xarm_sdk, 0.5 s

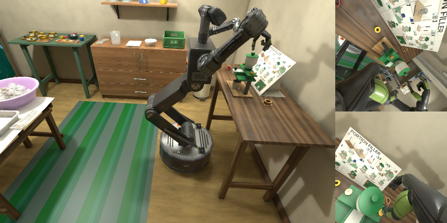R 388 -27 1129, 0 -1 -100, 100 3 0, 56, tips 15 12 124, 23 82 125, 7 82 125, -10 40 66, -22 39 59. L 347 192 1141, 0 -98 20, -2 20 98, 28, tips 15 -25 124, 24 -68 126, 7 -68 125, -10 -40 66, -21 -39 59. Base. Camera -157 -1244 1476, -2 80 -60, 100 5 3
right.set_servo_cartesian([388.1, -26.8, 1128.7, -179.8, 0.6, 91.6])
right.set_gripper_position(493)
right.move_thumb(15.1, 11.6, 124.0)
right.move_index(23.5, 82.2, 125.0)
right.move_middle(6.6, 82.4, 125.2)
right.move_ring(-9.7, 40.2, 66.0)
right.move_little(-21.5, 39.3, 59.3)
left.set_servo_cartesian([347.1, 191.8, 1140.7, 78.3, -0.9, 0.4])
left.set_gripper_position(251)
left.move_thumb(14.5, -25.0, 124.1)
left.move_index(23.9, -68.3, 125.7)
left.move_middle(6.7, -68.4, 125.3)
left.move_ring(-9.7, -40.3, 65.7)
left.move_little(-21.3, -39.3, 59.4)
base.move(0.0, 0.0, 0.0)

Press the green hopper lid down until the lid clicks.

right.set_servo_cartesian([436.8, -112.1, 1149.6, -179.9, -0.3, 117.8])
right.set_gripper_position(528)
right.move_thumb(15.1, 8.8, 123.7)
right.move_index(23.5, 84.2, 124.9)
right.move_middle(6.5, 84.3, 125.1)
right.move_ring(-9.7, 40.2, 66.2)
right.move_little(-21.3, 39.3, 59.3)
left.set_servo_cartesian([347.7, 190.1, 1140.6, 78.4, -0.9, 0.4])
left.set_gripper_position(250)
left.move_thumb(14.5, -25.1, 124.1)
left.move_index(23.9, -68.2, 125.7)
left.move_middle(6.7, -68.3, 125.3)
left.move_little(-21.1, -39.4, 59.5)
base.move(-0.1, 0.1, 0.0)
